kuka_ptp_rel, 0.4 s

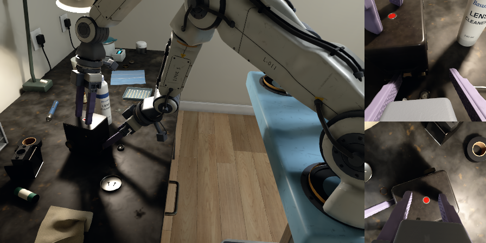R joints 3 51 84 20 38 -68, 831 -163 122, 17 20 -96, 76 -65 0, 44. L joints -46 62 97 48 -29 -22, 753 -182 43, 68 -19 -71, -27 -96 0, 80. Torso joints 754. Camera 526 483 562, 2 -83 -56, -100 -6 5

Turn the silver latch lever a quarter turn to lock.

L: PTP_REL {A1 0.61, A2 -0.53, A3 4.35, A4 -5.57, A5 -2.53, A6 5.76}
